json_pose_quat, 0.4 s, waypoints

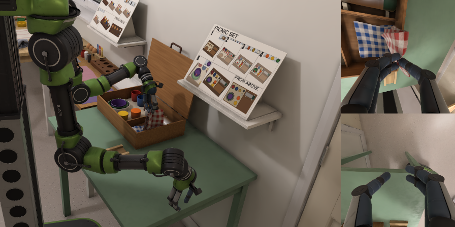R 483 -351 122, 0 1 -100, -90 -45 -1, 32, tips 0 -25 145, 12 24 147, -12 24 146. L 495 232 188, 10 -28 -95, 32 -90 30, 0, tips 0 10 145, 12 -4 147, -12 -3 146. Base. Camera 122 -1214 1027, 27 83 -49, 96 -26 9
{"right": {"position": [0.483, -0.351, 0.122], "rotation": [0.004, -0.850, 0.527, 0.000], "gripper": 0.032, "thumb": [0.000, -0.025, 0.145], "index": [0.012, 0.024, 0.147], "middle": [-0.012, 0.024, 0.146]}, "left": {"position": [0.495, 0.232, 0.188], "rotation": [0.149, 0.974, 0.168, 0.023], "gripper": 0.000, "thumb": [0.000, 0.010, 0.145], "index": [0.012, -0.004, 0.147], "middle": [-0.012, -0.003, 0.146]}, "base": [0.000, 0.000, 0.000]}

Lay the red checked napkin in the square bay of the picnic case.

{"right": {"position": [0.484, -0.351, 0.122], "gripper": 0.033, "thumb": [0.000, -0.026, 0.145]}, "left": {"position": [0.503, 0.217, 0.168], "rotation": [0.181, 0.969, 0.168, 0.031], "thumb": [0.000, -0.006, 0.138], "index": [0.012, 0.009, 0.141], "middle": [-0.012, 0.008, 0.140]}}
